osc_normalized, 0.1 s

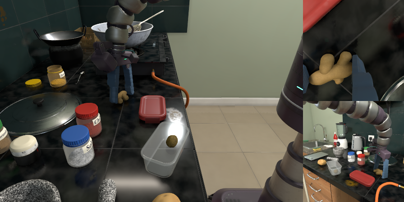R 750 -100 843, 10 18 -98, 49 85 20, 88. Camera 595 580 1236, 1 -86 -51, -100 -1 0

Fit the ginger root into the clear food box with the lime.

[-0.006, 0.011, 0.091, 0.000, 0.000, 0.000, -0.40]
